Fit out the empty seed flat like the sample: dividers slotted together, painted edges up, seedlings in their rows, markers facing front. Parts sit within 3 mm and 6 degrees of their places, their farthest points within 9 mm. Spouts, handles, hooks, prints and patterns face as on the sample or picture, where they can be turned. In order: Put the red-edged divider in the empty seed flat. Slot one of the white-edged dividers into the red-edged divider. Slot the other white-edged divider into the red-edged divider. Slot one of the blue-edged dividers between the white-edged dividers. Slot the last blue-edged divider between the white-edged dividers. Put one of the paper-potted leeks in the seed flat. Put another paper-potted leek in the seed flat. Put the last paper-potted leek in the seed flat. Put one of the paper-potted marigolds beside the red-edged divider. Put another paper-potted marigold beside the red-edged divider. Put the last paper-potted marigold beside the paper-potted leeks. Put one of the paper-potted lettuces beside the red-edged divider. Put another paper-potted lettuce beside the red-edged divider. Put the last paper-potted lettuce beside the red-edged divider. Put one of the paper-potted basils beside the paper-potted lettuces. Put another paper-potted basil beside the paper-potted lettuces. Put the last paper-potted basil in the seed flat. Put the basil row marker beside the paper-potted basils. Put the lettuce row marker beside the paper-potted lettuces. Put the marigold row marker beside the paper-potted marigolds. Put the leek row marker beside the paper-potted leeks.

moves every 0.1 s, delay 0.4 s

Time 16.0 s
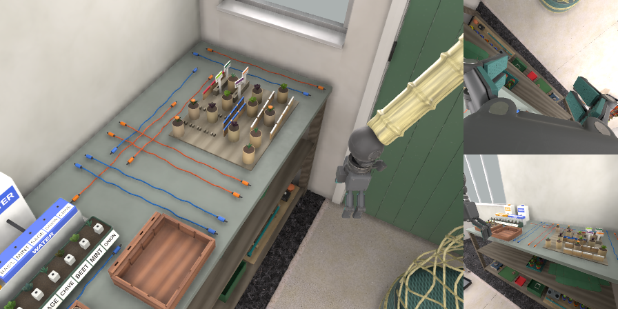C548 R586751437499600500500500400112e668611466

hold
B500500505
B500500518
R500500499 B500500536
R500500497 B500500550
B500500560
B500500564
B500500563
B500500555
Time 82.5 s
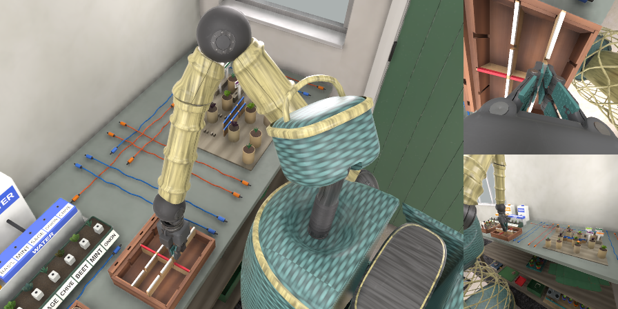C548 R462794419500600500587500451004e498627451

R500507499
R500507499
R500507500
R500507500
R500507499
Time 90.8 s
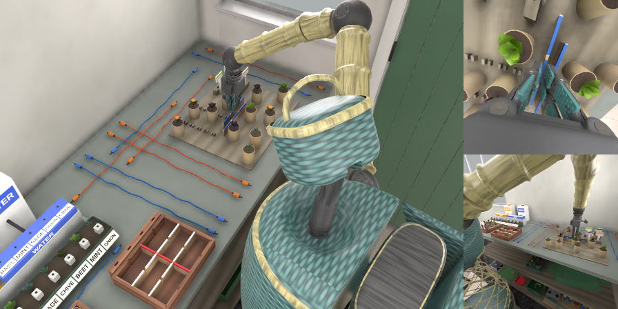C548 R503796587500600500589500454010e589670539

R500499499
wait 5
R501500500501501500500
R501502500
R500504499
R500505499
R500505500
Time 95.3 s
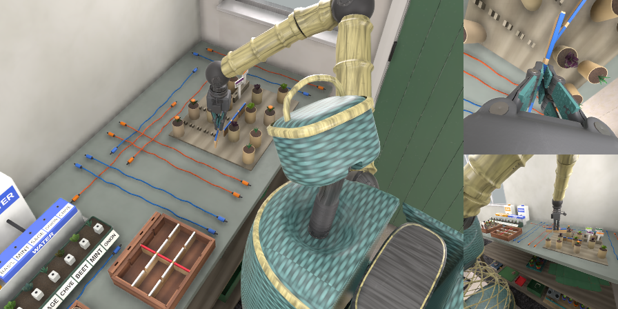C548 R489782542501600501599500488004e584653530

R482499449499486500500e474494494
R482499449499486500500e472493493
R482500449499486500500e469493492
R482500449499487501500e468494491
R481499449499487501500e467494489
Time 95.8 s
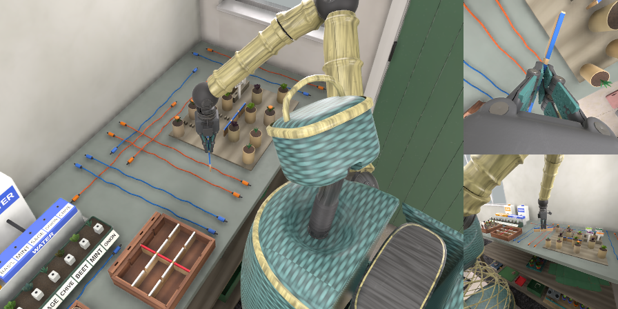C548 R480782513500600500599500515004e570647525

R482500449499486500500e464495488
R482500449499486500500e463496486
R481499449499487501500e464496485
R481499448499487501500e462498484
R482499449500486500500e462499483
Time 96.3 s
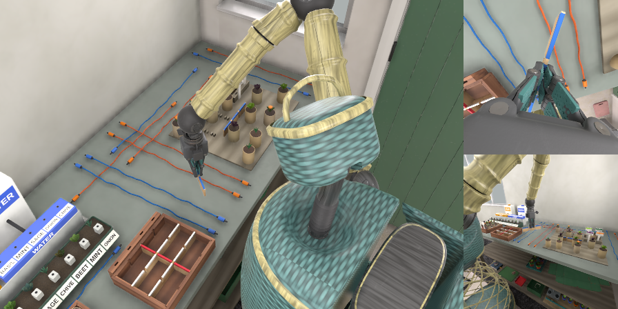C548 R470782485501600500592499540004e551642518

R482500449499486500500
R481500449499486500500
R482500449499486501500
R482500448499487501500
R481499449499487500500e464505478
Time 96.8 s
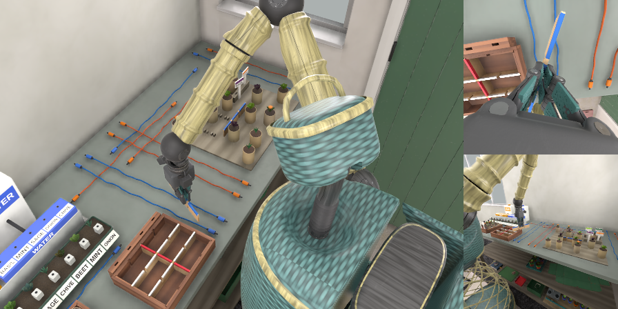C548 R461782457501600501578499562004e529641508

R481499450499487500500e465507478
R482500450499488500500e466507475
R483500452499490501500e469506474
R484500456500492501500e471505474
R487500464
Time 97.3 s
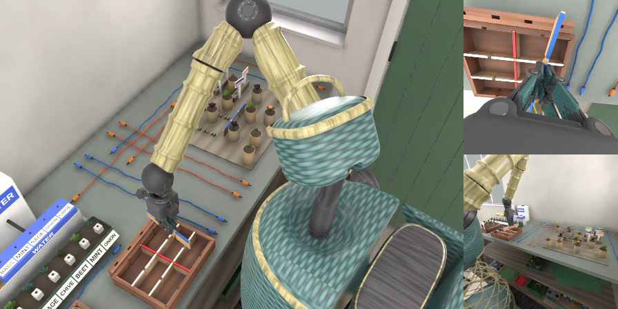C548 R452782428501600500560499580004e509641493

R489500471499498500500
R493499482
R496499490
hold
R500500498
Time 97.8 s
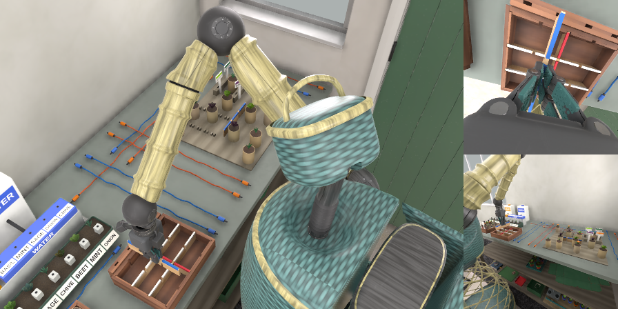C548 R445782406501600500549499587004e494644479

hold
hold
hold
hold
hold
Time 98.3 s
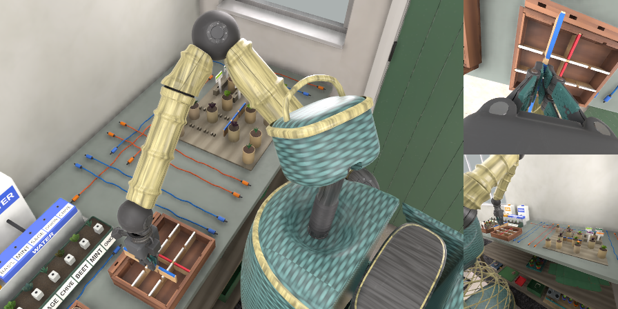C548 R444782403500600500549500587004e493644477

R500501501
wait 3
R501503499
R502507499500500501500
R502512499
R501515499
R500514500
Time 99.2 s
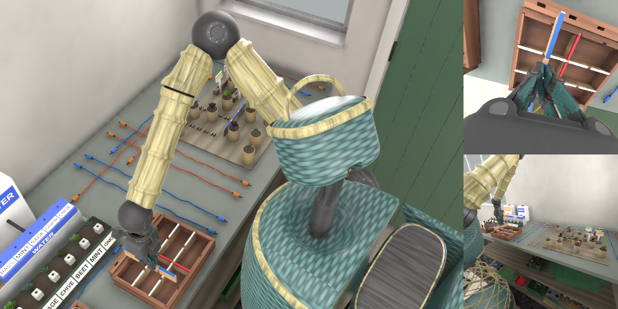C548 R444783403500600500549500587004e493644477

R500509500
R501504500
hold
R500500500
hold
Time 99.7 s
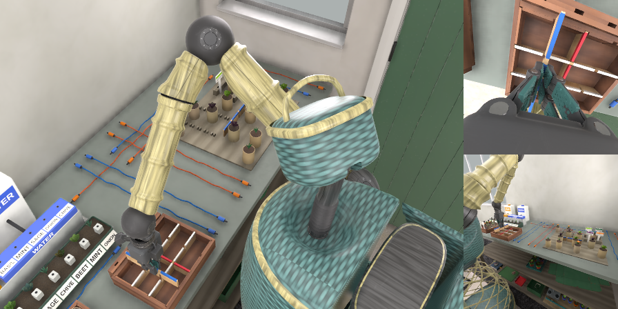C548 R444789403500600500549500587004e489646474

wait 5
R500500499
R499501499
R499503499
R500505499
R500505499
R500505500
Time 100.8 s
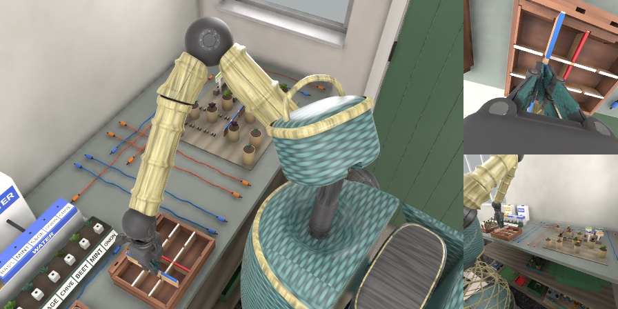C548 R444790403500600500549500587004e489646474

R500506500e497504500
R500507500e496504499
R500500500
hold
hold
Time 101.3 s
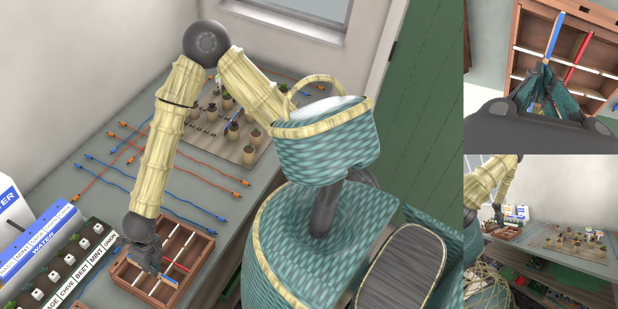C548 R444793403499600500549500587004e487648473

hold
hold
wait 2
R500501500
R500503500
R501505500
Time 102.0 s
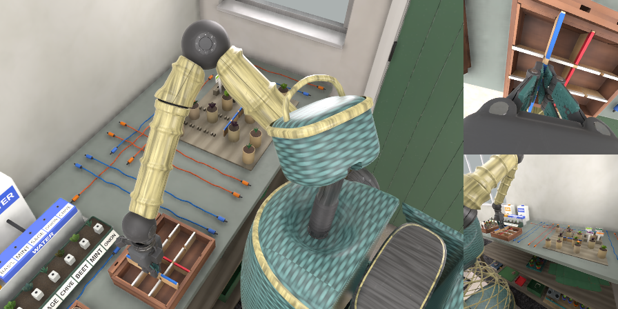C548 R444793403500600500549500587004e487648473

R501506500
R501507499
R500507499
R500507499500499500500
R500506500
R500506500500500500500
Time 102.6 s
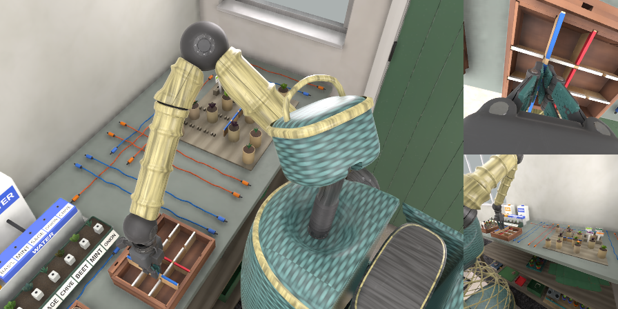C548 R444795403499600500549501587004e486648472

R500507500
R500507499
R500507499
R501507500
R500507500
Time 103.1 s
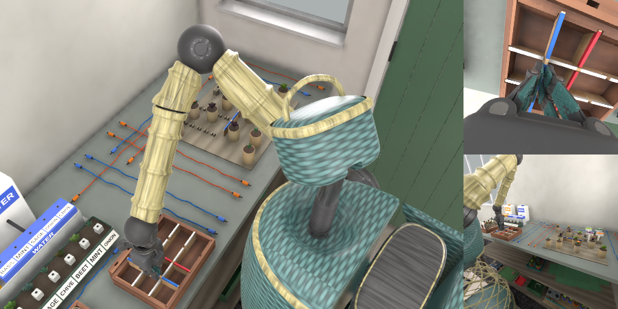C548 R444798403499600500549500587004e484650471

R500505500
R500503500
hold
hold
R500500500
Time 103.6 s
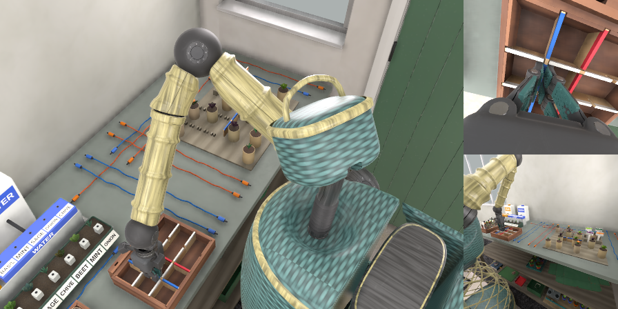C548 R444801403499600500549500587004e482651469

hold
hold
hold
R500500500500500500518
hold
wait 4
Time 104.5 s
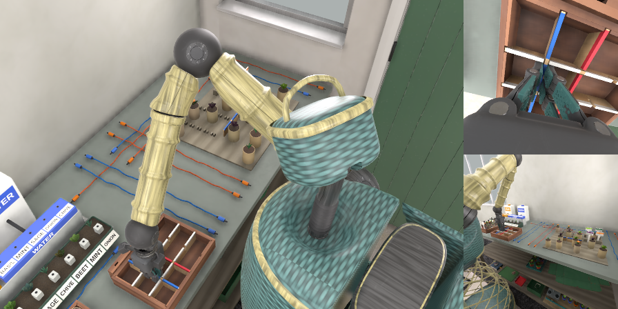C548 R444801403499600500549500587024e483651469

hold
R500497500
R500493499
R500487499
R501481500
R502474505500501500500
R504467511500502500500
R508465522500505500500e533483526
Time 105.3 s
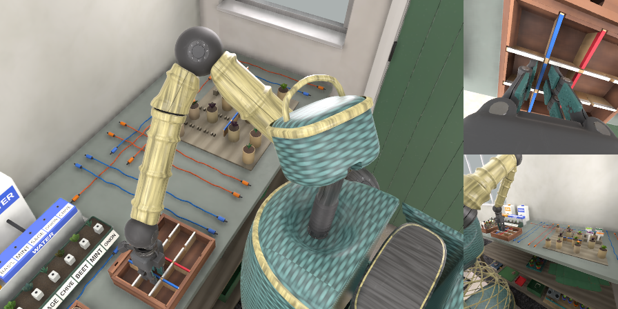C548 R444798403499600500549500587024e484649470

R512468534500508499500
R516476542500511499500
R517485547500513500500
R518493548500514500500e539492528
R518497550500514499500e537496527
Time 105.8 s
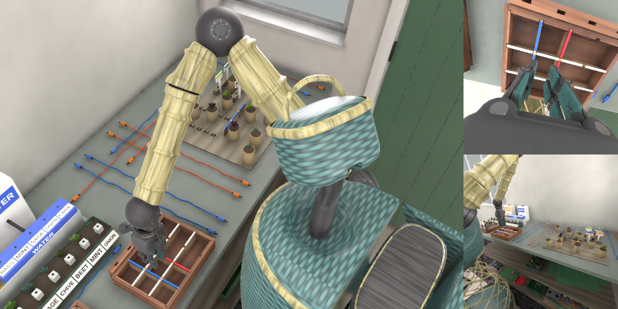C548 R448781412499600500555500583024e500640482

R519500550501514499500e536497525
R519500551501515499500e537497523
R519500550501514499500e537498522
R518500551501514500500e537499521
R518500551501515500500e538500519
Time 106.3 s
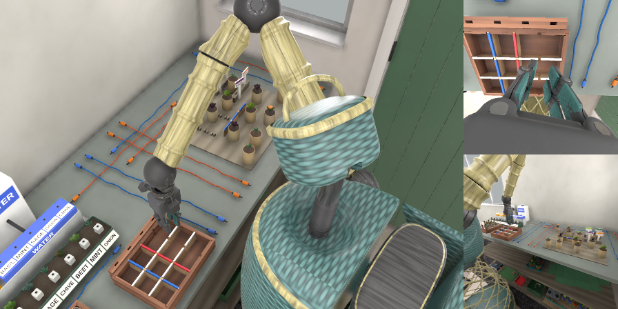C548 R457776439499600500575501566024e522636498

R518501550501514500500
R518501550501514499500
R518500551501514499500
R518500551501514500500e537505515
R518500550501515500500e537507514
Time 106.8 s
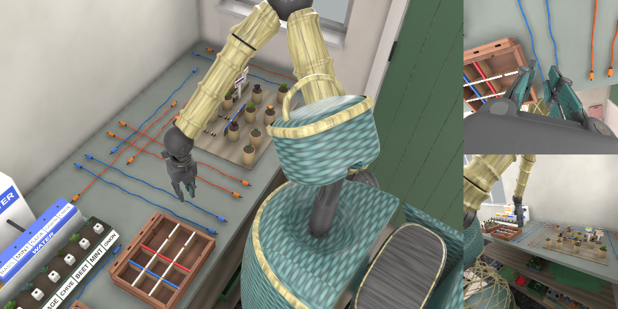C548 R467777467499600500590501544024e543636510

R519500551501515499500
R518500551501514499500
R518500551501514499500
R518500551501514500500e529508509
R518500551501514500500e528509508
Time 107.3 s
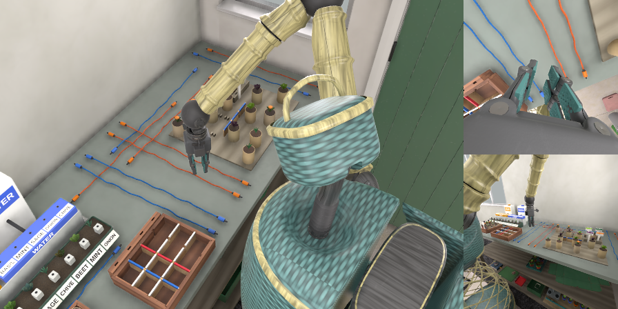C548 R477777495499600499598501517024e564640519

R518500552501514499500e525509506
R518500550501514499500e522508505
R518500551501514499500e520508505
R518500551501514499500e518508505
R518500551501515500500e516509504
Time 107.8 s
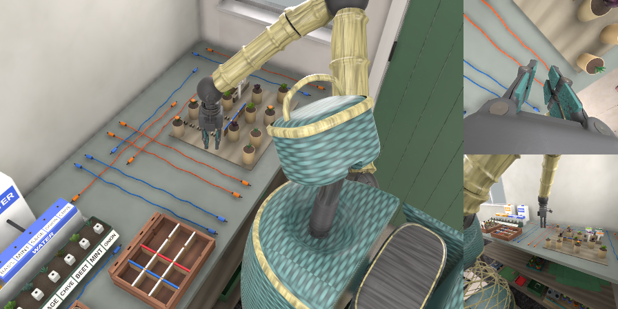C548 R487777524499600499600500491024e581645525

R518499551501514500500e514509504
R518499551501513499500e511509505
R517499548501511499500e509510506
R516500545501508499500e508510506
R513500537501505500500e506509505
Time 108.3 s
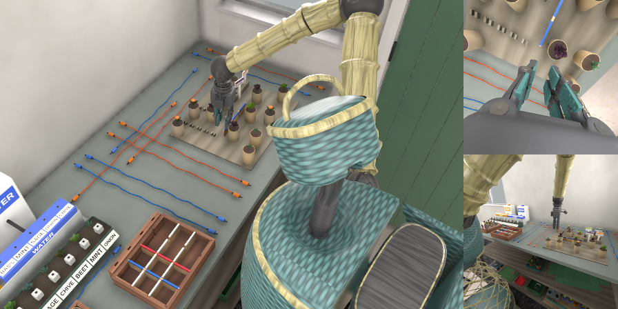C548 R496777552499600499593500464024e592651528

R510500528e504507503
R506499518501501500500e502505502
R503499510e501503501
R501499505e500501501
R501499502501500499500e499500500
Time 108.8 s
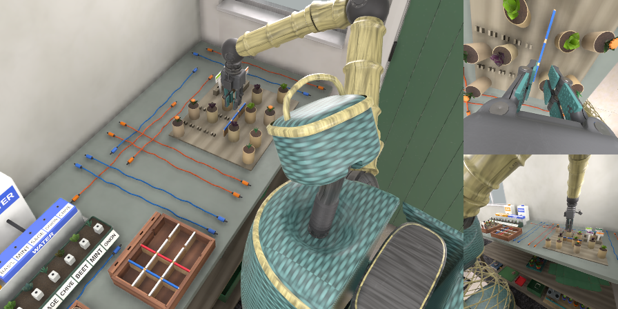C548 R504777574500600499588500452024e597657531

hold
hold
hold
hold
hold
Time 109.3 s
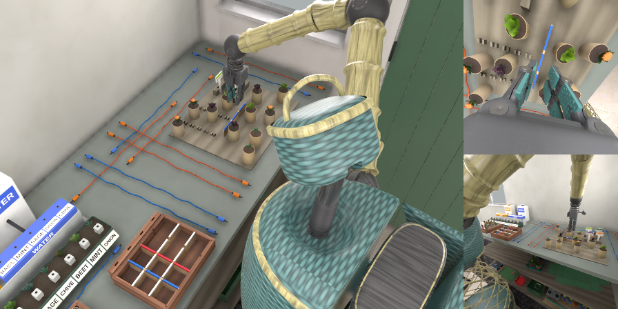C548 R505777578500600500588500452024e597658532

hold
R499499499
R499499498
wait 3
R500504500500500500495
R499509500
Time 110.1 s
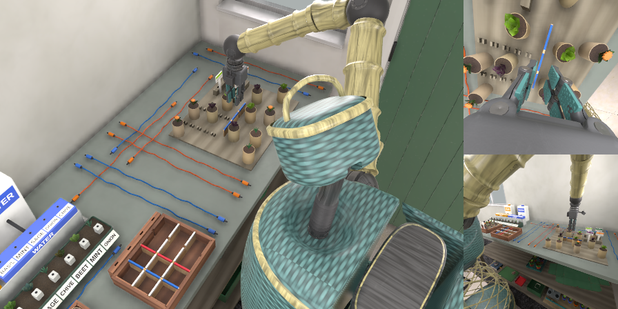C548 R505777577500600500588500452024e597657531

R499516499
R499523499
R500531499500500501500
R500536499e491516511
R500534499e491516510
R500527499e491513508
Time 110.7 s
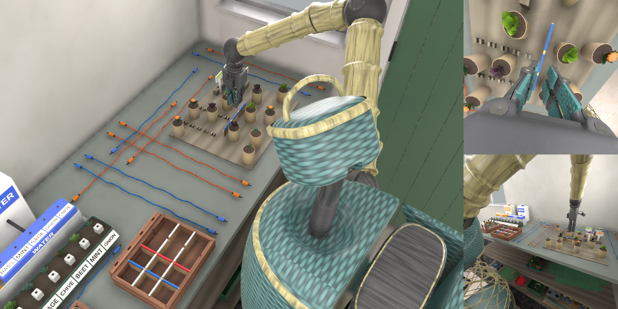C548 R505782577500600500588500452019e594660533

R500517499
R499508499
R500504499
R500502499
hold
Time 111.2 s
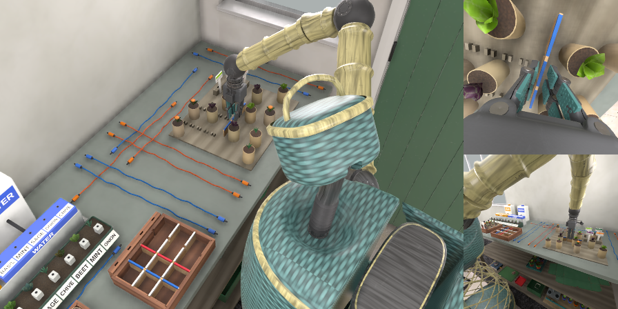C548 R505799577500600499588500452019e589667538

hold
hold
R500499500500500500481
hold
hold
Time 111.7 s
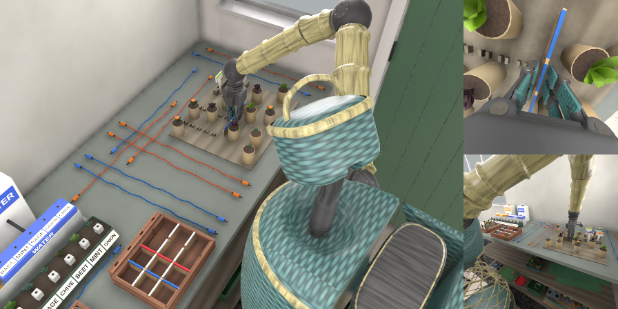C548 R505801577500600500588500452019e589667538

hold
R499499499
hold
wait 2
R500495499
R500490499
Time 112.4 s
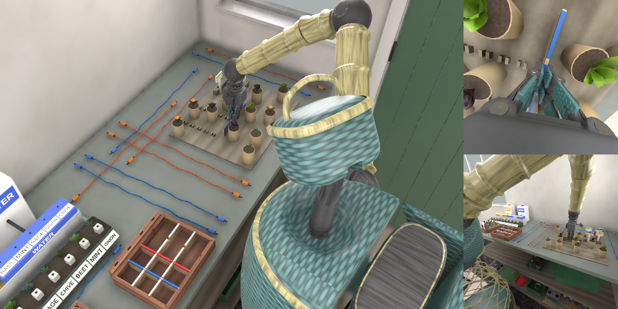C548 R505801577500600500588500452004e589667538

R500481499
R500473499
R499463499e513486491
R498457496500498499500e514484489
R495456484500495499500e512480486
R490460471500493500500e509479485
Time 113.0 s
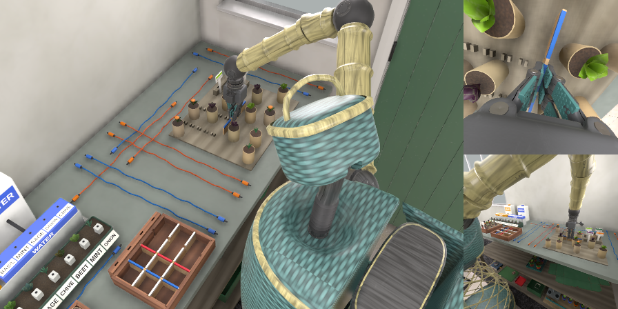C548 R505795577499600500588501452004e592664536

R486473459500489500500e503482488
R484487452500485499500e498486492
R483496449499484499500
R483499448499484500500
R483499447499483501500
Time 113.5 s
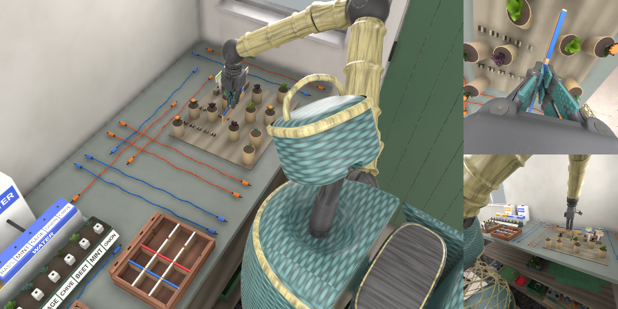C548 R502774568499600500591501459004e598653529

R483499446499483500500e488493497
R483500447499484500500e485494498
R483501449499483500500e482493497
R482500448499483500500e479493496
R482500447499483501500e476492495
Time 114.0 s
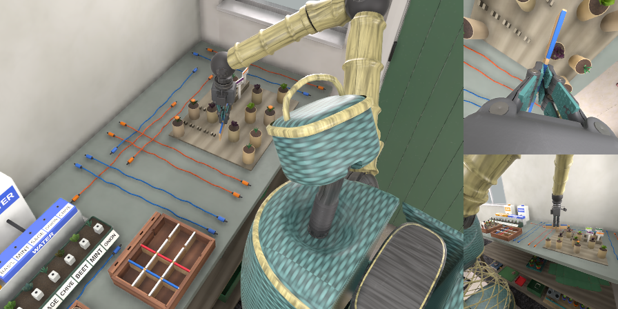C548 R494772540500600501599500490004e591647526

R483500447499483501500e474492495
R483499447499484500500e472493495
R483500448499484500500e469494494
R483500448499483501500e468493492
R482500448499483501500e465494491
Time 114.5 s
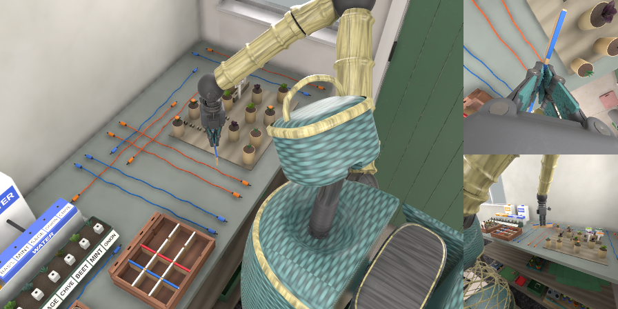C548 R485772511500600501598500522004e578642522

R482500448499484500500e463495490
R482500447499483500500e462496488
R483500448499483500500e462496487
R483500448499484501500e460497485
R482501448499484501500e459498484
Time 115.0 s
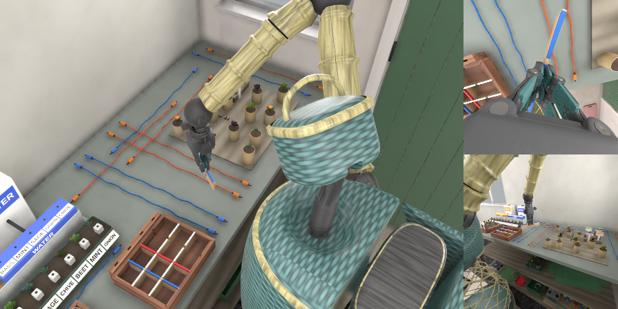C548 R476772482500600501586499551004e559637516

R482503447499483500500e457500482
R483505448499484500500e456502481
R483509452499486501500e457504480
R485513457499490501500e458506479
R489517468499494500500e464507482
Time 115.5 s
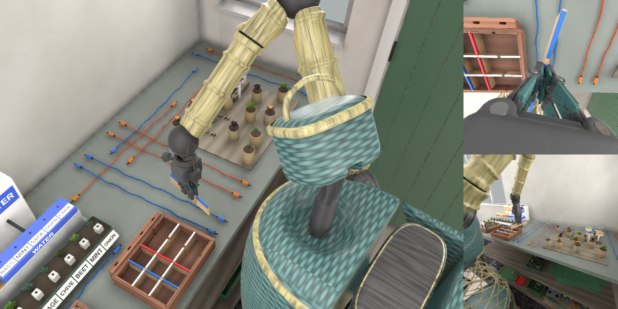C548 R468772454500600501566499575004e536635506

R493519479499497500500
R496516489
R498510496
R499505499
R500502500500499500500
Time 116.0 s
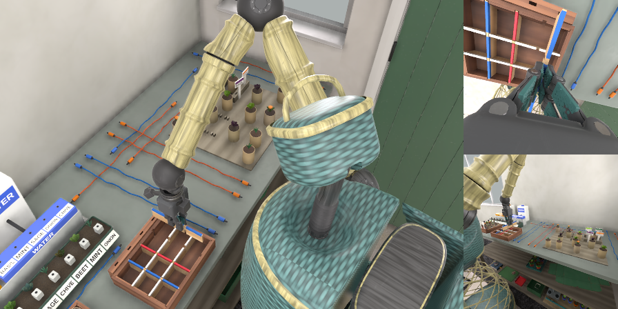C548 R461779431501600501550499587004e515637494

hold
hold
hold
R499503500
R498507501
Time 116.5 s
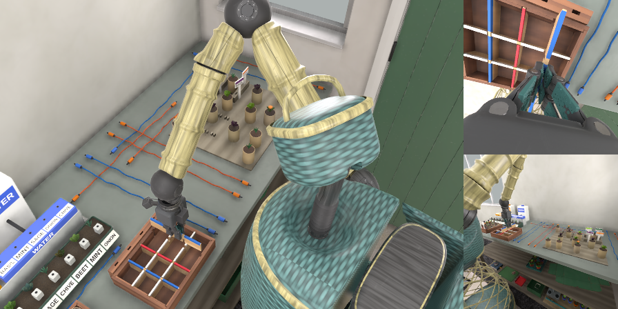C548 R460783429500600500549500587004e512638493

R498512501
R499515500
R500512500
R500507500500500501500
R500504500
hold
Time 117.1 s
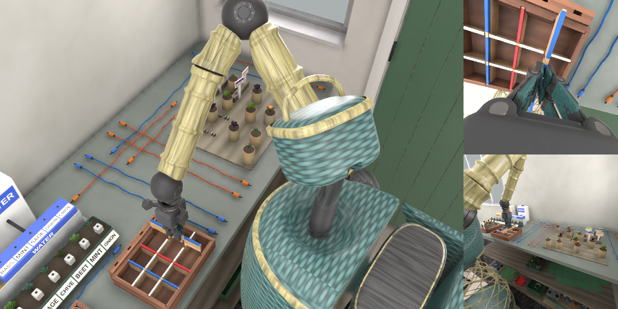C548 R459787430500600500549500587004e508641492

hold
hold
hold
hold
hold
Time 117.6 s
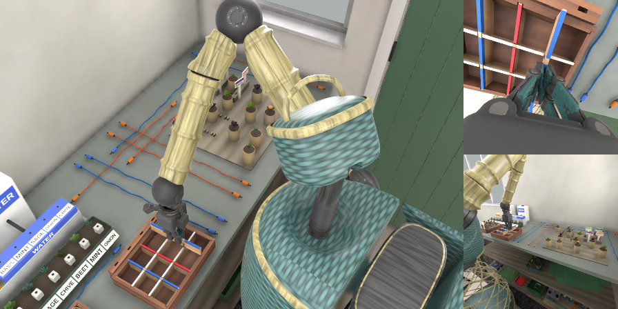C548 R459791430500600500549500587004e507641491

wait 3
R501501500
R501503500500501500500
R500505499
R500505499
R500505500
R500506500
R500507500e495505501
R500500500
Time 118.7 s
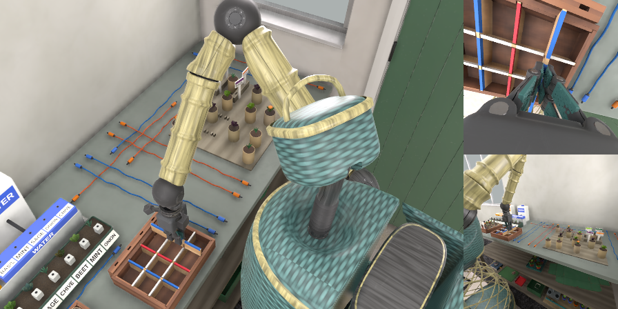C548 R459792430500600500549500587004e505642490

hold
hold
hold
hold
hold
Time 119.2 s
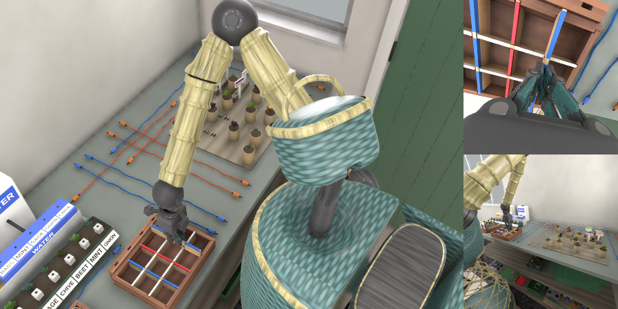C548 R459794430499600500549500587004e505643490

hold
R500501500e498498496
R500503500
R500505500
R500506500
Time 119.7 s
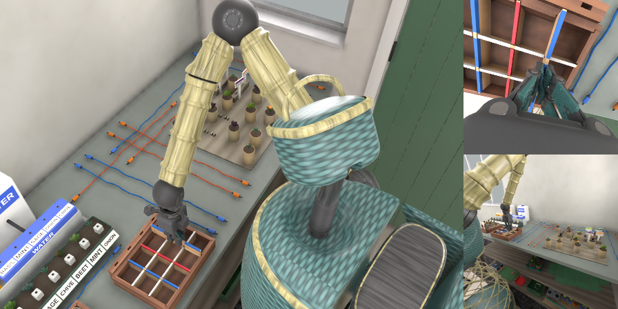C548 R459794430499600500549500587004e504643490

R501507500
R501507499
R500507499
R500507499
R500507499
